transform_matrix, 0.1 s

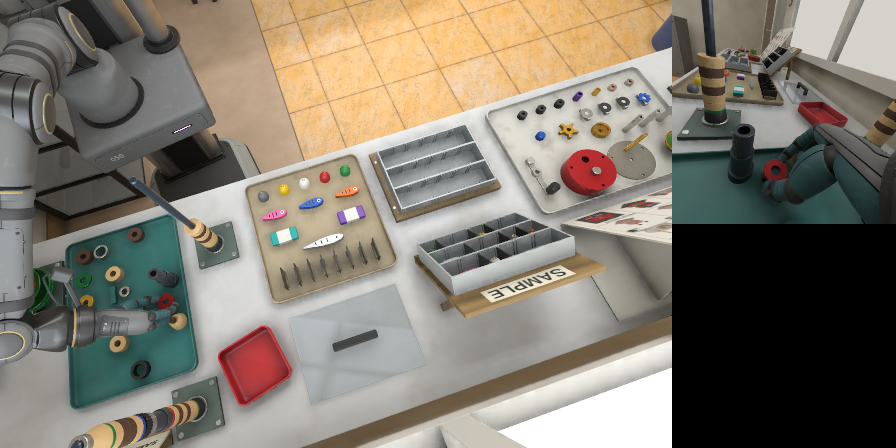R 547 -37 779, -34 36 -87, 72 69 0, 16, tips 13 18 105, 13 57 106, 5 37 62. Base. Camera 792 238 1419, -34 11 -93, 46 89 -6
matrix: -0.602 0.722 -0.341 0.547 0.625 0.692 0.362 -0.037 0.497 0.005 -0.868 0.779; gripper: 0.016; thumb: 0.013 0.018 0.105; index: 0.013 0.057 0.106; middle: 0.005 0.037 0.062
base: 0.000 0.000 0.000

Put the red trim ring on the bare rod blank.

matrix: -0.597 0.728 -0.338 0.546 0.630 0.686 0.364 -0.035 0.497 0.005 -0.868 0.805; gripper: 0.000; thumb: 0.013 0.030 0.102; index: 0.014 0.046 0.102; middle: 0.005 0.037 0.060
